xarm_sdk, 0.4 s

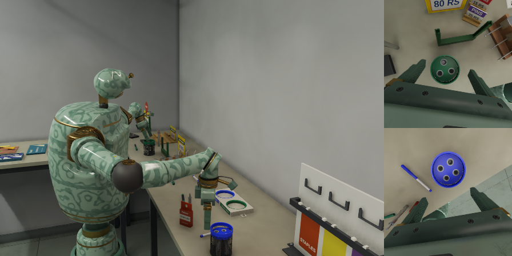R 510 -289 978, -1 0 -100, 0 -100 0, 103. L 107 781 975, 42 0 -91, 0 -100 0, 103. Base. Camera 508 -1305 1540, -5 97 -23, 100 5 1
right.set_servo_cartesian([510.3, -288.7, 977.8, 179.8, 0.7, 0.2])
right.set_gripper_position(796)
left.set_servo_cartesian([106.7, 781.4, 975.4, 179.9, -24.6, -0.2])
left.set_gripper_position(796)
base.move(0.0, 0.0, 0.0)

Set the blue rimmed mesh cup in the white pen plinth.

right.set_servo_cartesian([545.5, -298.9, 972.5, 180.1, 0.4, 0.2])
left.set_servo_cartesian([111.3, 785.1, 940.3, 180.0, -24.5, -0.2])
